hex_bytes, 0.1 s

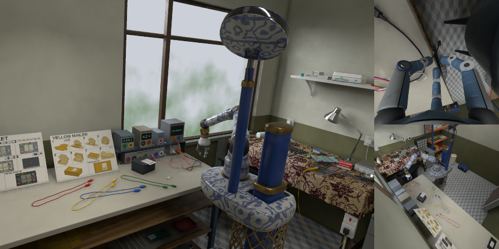R 194 764 1987, 7 100 7, 97 -5 -22, 19, tips 0 -17 146, 15 9 146, -15 9 146. Base. Camera 818, 2 26 97, 100 -9 0

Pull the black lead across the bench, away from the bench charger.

83982884286575A80DDDB800800800800800800800800800800800800
